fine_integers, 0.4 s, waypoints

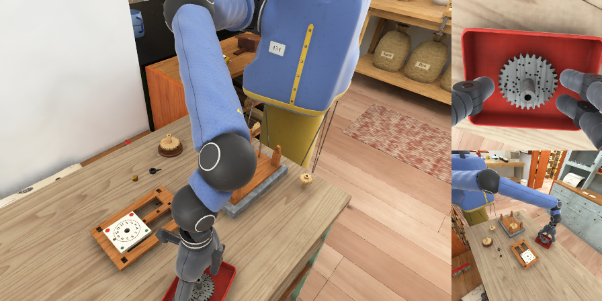R 973 119 47, 0 0 -100, -100 -8 -1, 69, tips 0 -47 177, 15 45 178, -15 45 178. Base. Camera 1211 290 687, -67 -34 -65, -48 87 4
97326,11851,4728,-23024,21283,-15,6895,0,-4676,17658,1517,4482,17773,-1517,4457,17810,0,0,0

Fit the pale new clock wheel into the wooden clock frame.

93903,8503,12795,-22255,22121,-16,7322,0,-4798,17659,1517,4611,17775,-1517,4672,17810,-2,1,0
